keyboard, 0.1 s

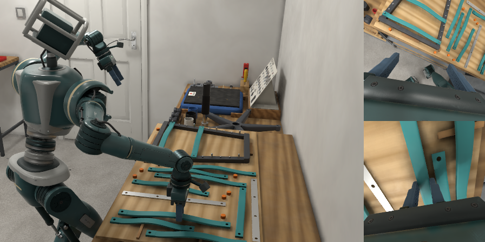R 16 801 1091, 0 100 0, -16 0 -99, 25. L -265 498 1657, 50 86 -5, 6 -10 -99, 110. Base. Camera 1641, 1 38 92, 100 -3 0

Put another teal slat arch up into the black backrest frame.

R> r15 w2 x25
